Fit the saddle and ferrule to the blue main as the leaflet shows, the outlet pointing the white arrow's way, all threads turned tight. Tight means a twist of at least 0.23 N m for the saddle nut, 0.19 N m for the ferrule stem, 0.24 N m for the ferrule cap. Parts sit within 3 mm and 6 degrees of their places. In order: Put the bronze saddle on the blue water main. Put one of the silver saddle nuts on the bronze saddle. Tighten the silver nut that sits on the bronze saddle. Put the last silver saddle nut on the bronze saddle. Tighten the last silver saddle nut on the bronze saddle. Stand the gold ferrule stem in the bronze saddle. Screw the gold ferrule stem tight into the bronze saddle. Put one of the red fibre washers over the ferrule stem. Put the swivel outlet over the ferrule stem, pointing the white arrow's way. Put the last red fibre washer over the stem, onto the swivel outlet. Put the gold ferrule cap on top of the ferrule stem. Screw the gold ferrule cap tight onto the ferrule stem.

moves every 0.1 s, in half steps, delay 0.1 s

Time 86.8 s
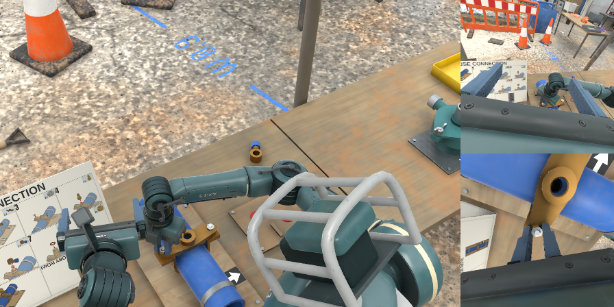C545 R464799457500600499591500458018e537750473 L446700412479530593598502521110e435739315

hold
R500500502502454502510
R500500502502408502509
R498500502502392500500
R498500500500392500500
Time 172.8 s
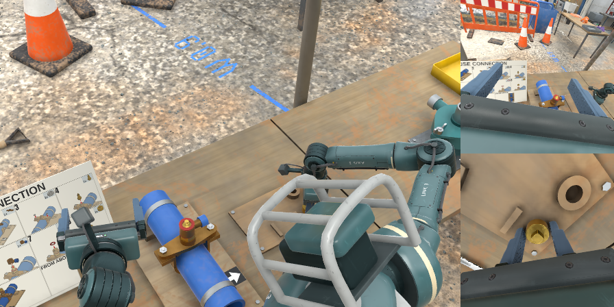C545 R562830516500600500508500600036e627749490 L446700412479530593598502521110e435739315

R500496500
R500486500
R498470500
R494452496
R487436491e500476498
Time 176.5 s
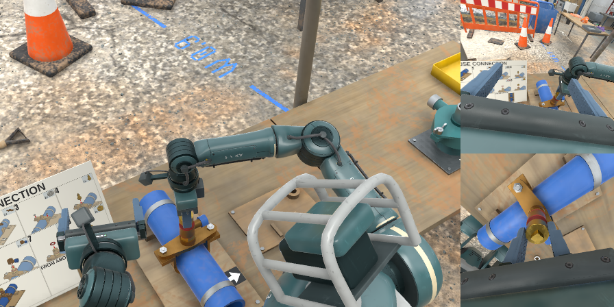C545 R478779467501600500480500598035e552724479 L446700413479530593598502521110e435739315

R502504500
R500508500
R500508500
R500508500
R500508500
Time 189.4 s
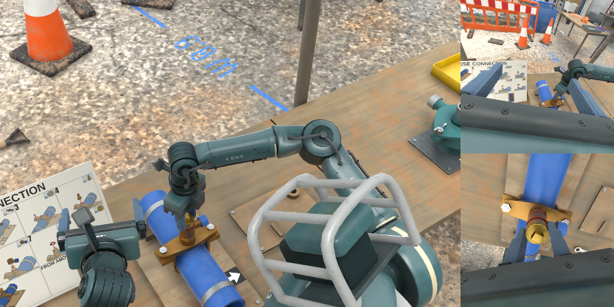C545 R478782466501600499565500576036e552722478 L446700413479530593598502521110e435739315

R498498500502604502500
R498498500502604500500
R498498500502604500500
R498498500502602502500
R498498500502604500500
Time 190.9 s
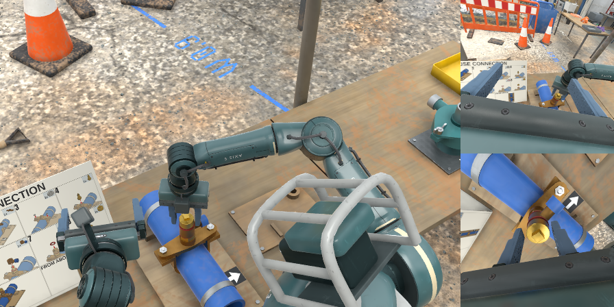C545 R478782466501600500599499512047e552718475 L446700412479530593598502521110e435739315

R500502500500398498500
R500500500500398500500
R500500500500398500500
R500500500500398498500
R500500500500398498500
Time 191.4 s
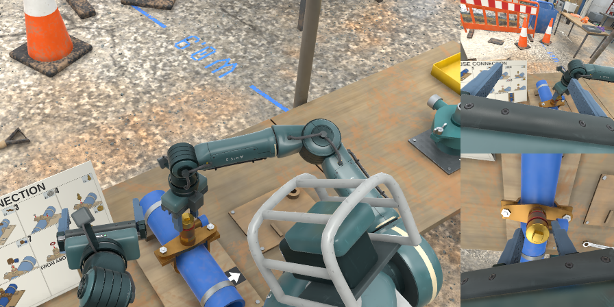C545 R478782466500600500546500589047e552723478 L446700412479530593598502521110e435739315

R500500500500398498500
R500500500500398500500e500510504
R500502500500398500500
R500500500500398498500
R500500500498398498500
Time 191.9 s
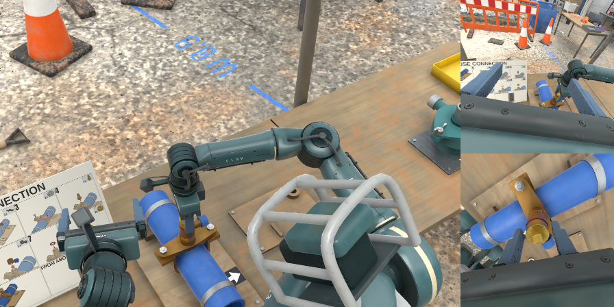C545 R478782466500600500452500588047e552727480 L446700412479530593598502521110e435739315

R500500500498400498500
R500500500500398500500
R500502500500398500500
R502500500500398498500
R500500500500400498500
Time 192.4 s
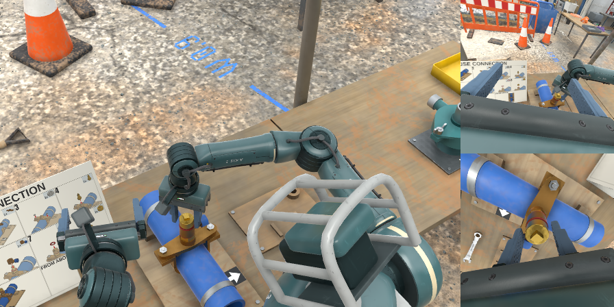C545 R478782466501600500401501511047e551732481 L446700413479530593598502521110e435739315

R500500498500398498500
R500500500500398500500
R500500500500398500500
R500500500500404498500
R500500498500436498500
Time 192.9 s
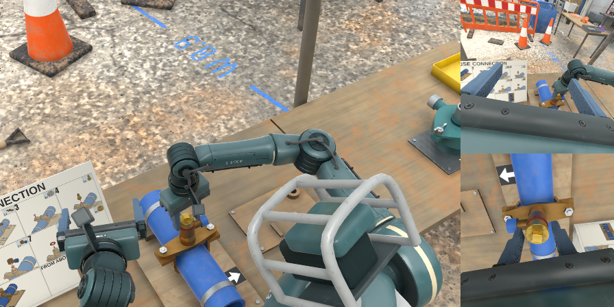C545 R478782466501600500434501425047e551735482 L446700413479530593598502521110e435739315

R500500500500478500485
R500500500500534500500e502488498
R500500500500580500500
R498500498500600502500
R500500498500604502494
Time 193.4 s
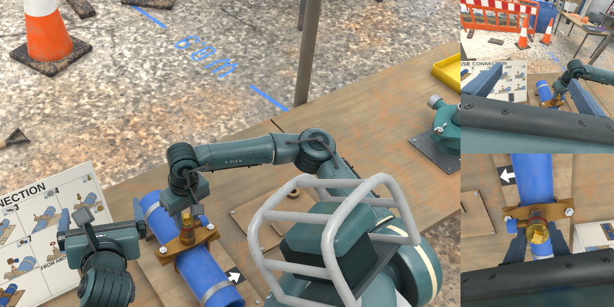C545 R478782466501600500411501455035e551733482 L446700413479530593598502521110e435739315

R500500500500604502500
R498500498500602502500
R498500498500602502500
R498500500500602502500
R498500500500602502500e504482496
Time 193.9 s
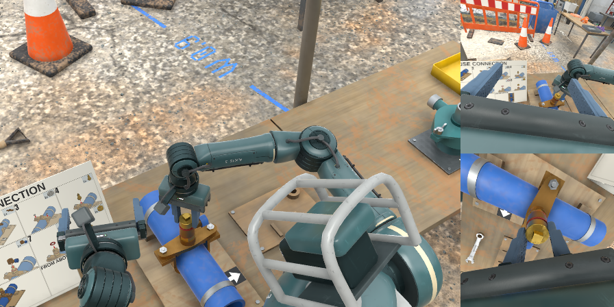C545 R478782466501600499413501549035e551730481 L446700413479530593598502521110e435739315

R498500500502604502500
R498500500502604502500
R498500500502604502500
R498500500502604502500
R498500500502602502500
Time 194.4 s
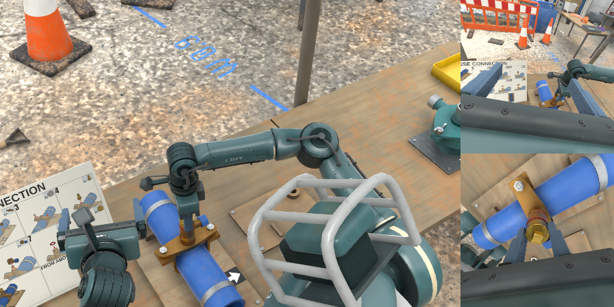C545 R478782466501600499493501600035e552726480 L446700413479530593598502521110e435739315

R498500500504602502500
R498500500504604502500e503476490
R498500500504604502500
R500500500504602500500
R500498500502602500500
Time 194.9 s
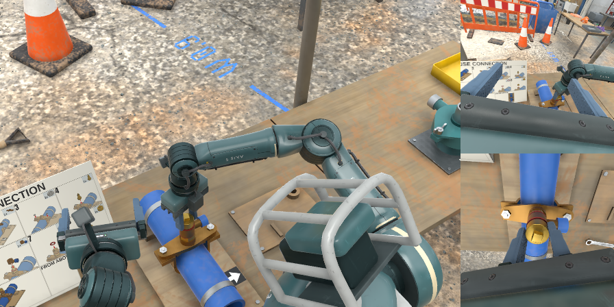C545 R478782466500600499579500561035e552721477 L446700413479530593598502521110e435739315

R500498500502602500500
R498498500502602500500
R498498500502604500500e497474480
R498498500502604500500
R498498500502596500500
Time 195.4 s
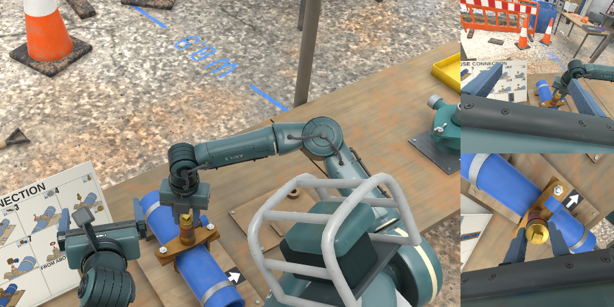C545 R478782466501600500595499468035e552716474 L446700413479530593598502521110e435739315

R498498500500560500500
hold
hold
hold
R498498500500456500512
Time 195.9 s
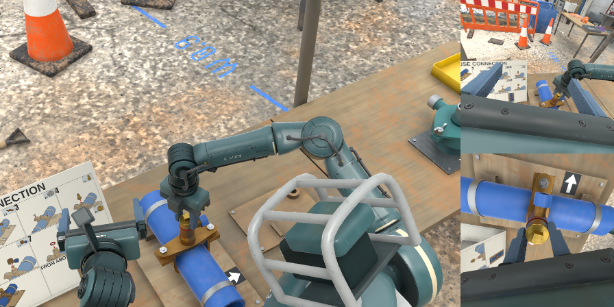C545 R478782466501600500583499444035e552714472 L446700413479530593598502521110e435739315

R498498500500414500500
R500498500500398500500
R500500500500396498500
R502502500500398498500
R500502500500398500500
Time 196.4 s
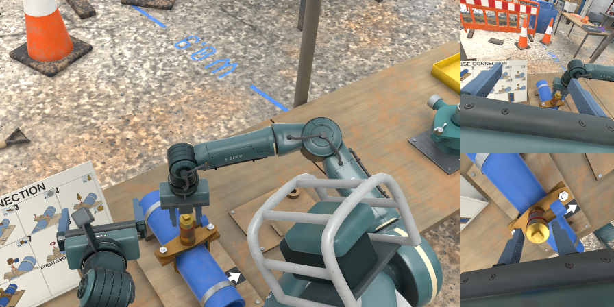C545 R478782466501600500595499531047e552720476 L446700412479530593598502521110e435739315

R500500500500398500500
R500500500500398498500
R500500500500398498500
R500500500500398498500
R500500500500398500500e502510506
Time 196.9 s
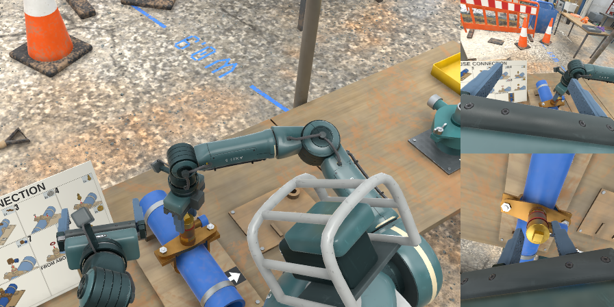C545 R478782466501600500528499596047e552725479 L446700412479530593598502521110e435739315

R500502500498398500500
R500500500500398498500
R500500500500398498500
R500500498500398500500
R500500500500400500500
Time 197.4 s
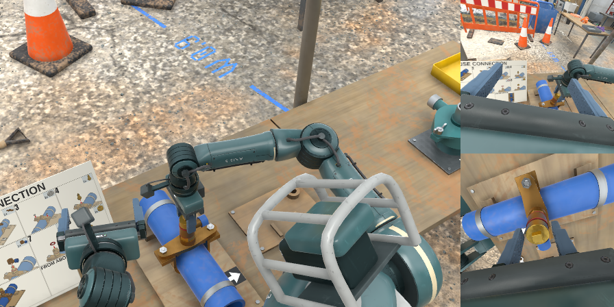C545 R478782466500600500437500577047e552729481 L446700412479530593598502521110e435739315

R500500500500398498500
R500502500500398498500
R500502500500398498500
R500500500498398498500
R500500500500398498500
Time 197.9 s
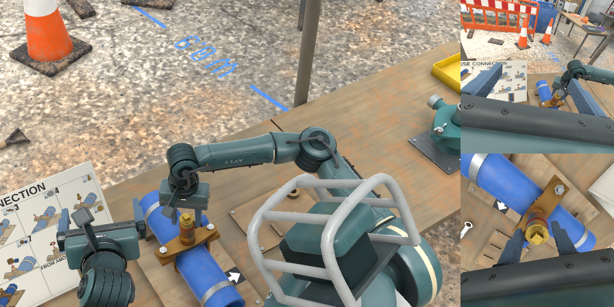C545 R478782466501600500400501491047e551733482 L446700412479530593598502521110e435739315

R500500500500400500500
R500500500500398500500
R500500500500404498500
R500500500500436498500
R500500500500478500484
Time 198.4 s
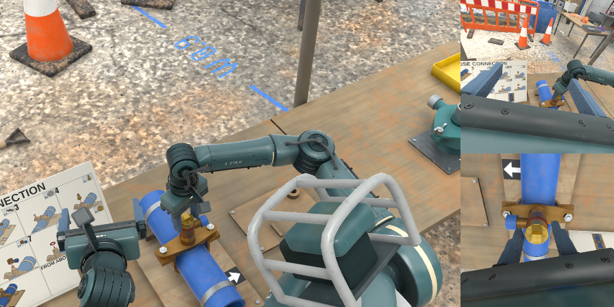C545 R478782466501600500441501419047e551735482 L446700412479530593598502521110e435739315

R500500500500534500500e506492500
R500500500500580502500
R500500500500600502500
R500500498500602500500
R500500498500602502500
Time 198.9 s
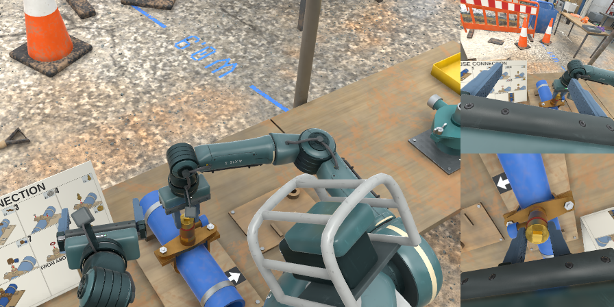C545 R478782466501600500403501474035e551733482 L446700413479530593598502521110e435739315

R498500498500602502494
R498500498500604502500e504482496
R498500498500604504500
R498500498500604502500
R498500498502602504500
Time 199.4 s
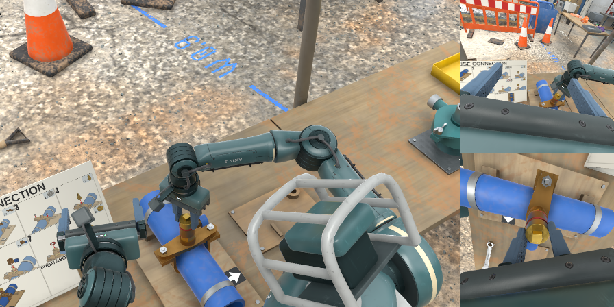C545 R478782466502600499425502566035e551730481 L446700413479530593598502521110e435739315

R498500500502602504500
R498500500502602502500
R498500500502602502500
R498500500504604502500e503478492
R498498500504604502500
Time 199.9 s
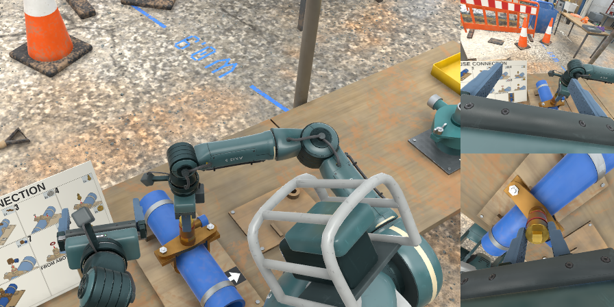C545 R478782466501600499512501599035e552726479 L446700413479530593598502521110e435739315

R498498500504602502500
R498498500504602502500
R498498500504604500500
R498498500502602500500e497474484
R498498500502604500500
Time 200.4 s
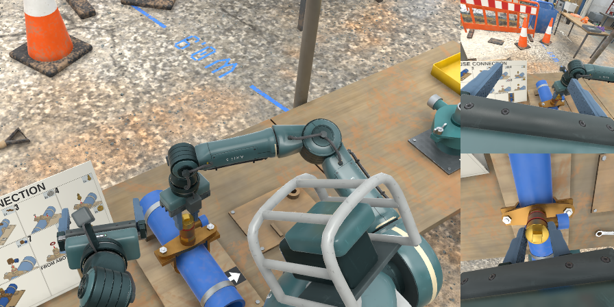C545 R478783466500600499589500545035e552721477 L446700413479530593598502521110e435739315

R498498500502604500500
R498498500502602500500
R498498500502602500500
R498498500502596500500
R498498500500560500500
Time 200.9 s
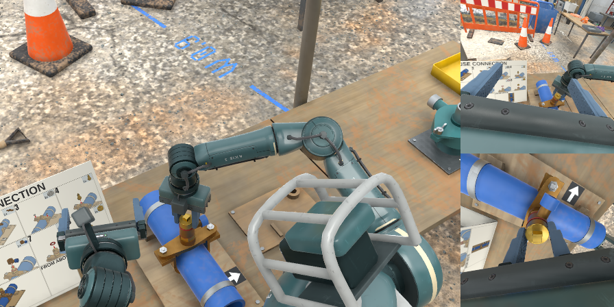C545 R478783466501600500588499453035e552715473 L446700413479530593598502521110e435739315

R498498500500522500500
hold
hold
R498498500500456500512
R498498500500412500500
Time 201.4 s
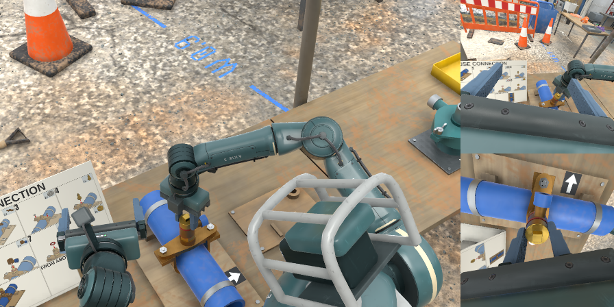C545 R478783466501600500590499455037e552716474 L446700412479530593598502521110e435739315

R500498500500398498500
R502500500500398498500
R500500500500398498500
R500502500500398498500
R500502500500398500500
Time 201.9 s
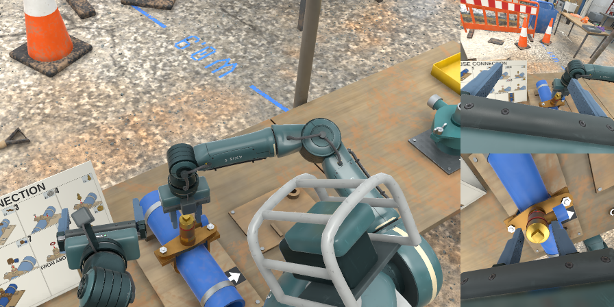C545 R478782466501600500587499549047e552721477 L446700412479530593598502521110e435739315

R500500500500398500500
R500500500500400498500
R500500500500398498500e500510504
R500500500498398498500
R500500500498398498500
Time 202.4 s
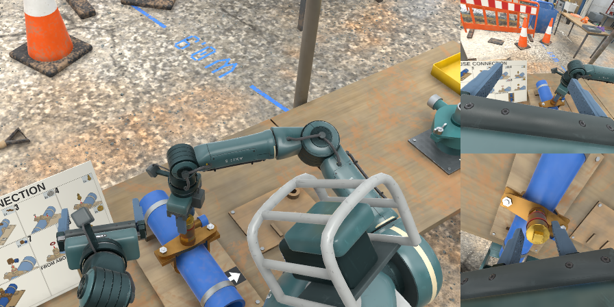C545 R478782466501600500510500600047e552725479 L446700412479530593598502521110e435739315

R500502500500398500500
R500500500500398500500
R500500500500398498500
R500500500500398498500
R500500500500398500500
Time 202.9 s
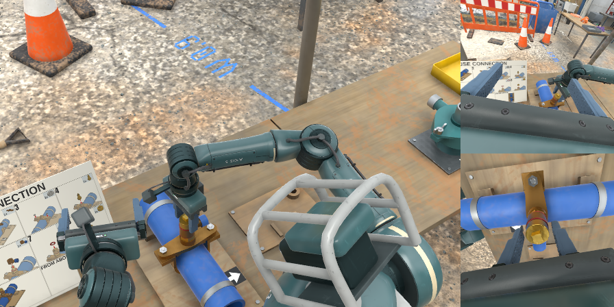C545 R478782466501600500423501564047e551730481 L446700412479530593598502521110e435739315

R500500500498398500500
R500500500498400498500
R500500500500398498500
R500500500500398500500
R500500498500398500500
